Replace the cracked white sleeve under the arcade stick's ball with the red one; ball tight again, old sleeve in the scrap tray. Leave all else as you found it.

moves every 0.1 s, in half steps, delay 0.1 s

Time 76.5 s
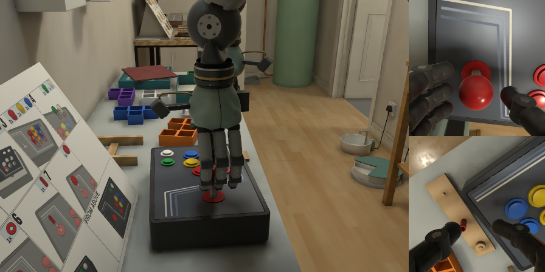C523 R511570445500600501459500409030t500475645i523603629m500523647r477603629e564474492 L505576392501600500502500600048t500533645i523469646m500468647r477468647e519466328

L503500500501608501500
L503498500499610501500t500498500i500501500m500502500r500502500
L504496501499610501500t500494500i500505500m500505500r500506500e502490513
L504498501500608500500t500491500i500508500m500508500r500509500
L503498500500610500500t500489500i500511500m500511500r500511500
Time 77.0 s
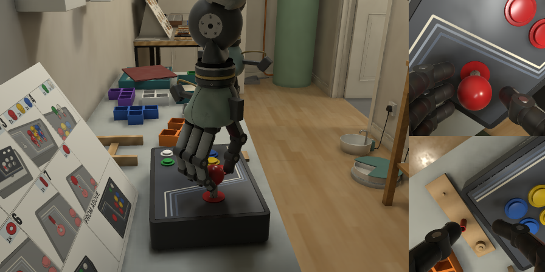C523 R511570446500600501459500409030t500475645i523603629m500523647r477603629e564474492 L505577392501600500587499550040t500529645i523472646m500472647r477473647e519465329

L501498499500600500500t500494499i500510500m500510500r500506499e503492508
L506498500500560500500t500494500i500504501m500499500r500506500
L507498501500512500500t500498499i500499500m500502499r500501499
L506498503500454500500t500495498i500500499m500505498r500502499
L503498503500412500500t500492498i500502499m500509498r500504499
